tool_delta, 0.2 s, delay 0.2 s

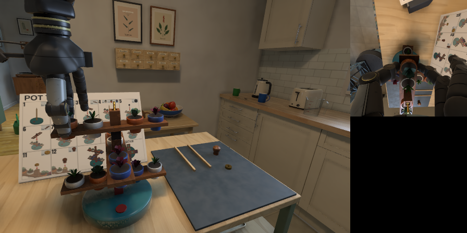R -239 139 378, -2 100 5, -38 -5 92, 40, tips 0 -33 176, 30 105 171, 0 30 178, -30 106 171. Camera 399, 2 29 96, 100 -5 0

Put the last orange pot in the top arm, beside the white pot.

R500500503500500500611t500443501i500519486m500556500r500515490
